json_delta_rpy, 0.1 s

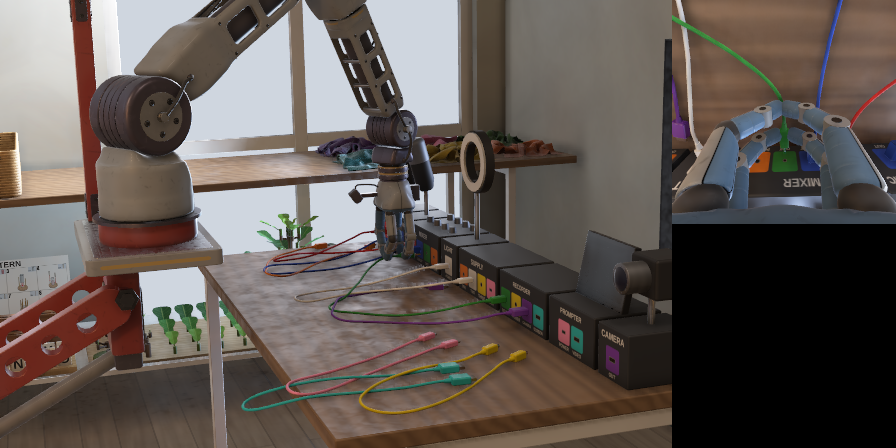R 774 238 40, 1 1 -100, 0 100 1, 0, tips 19 -7 144, 18 4 143, -18 10 145, -18 -10 145. Base. Camera 85 -1744 527, 27 94 -20, 96 -28 -3

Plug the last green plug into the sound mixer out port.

{"arm": {"position": {"x": 1.2, "y": 0.2, "z": -0.5}, "rotation": {"roll": -0.1, "pitch": -0.2, "yaw": 0.3}}}
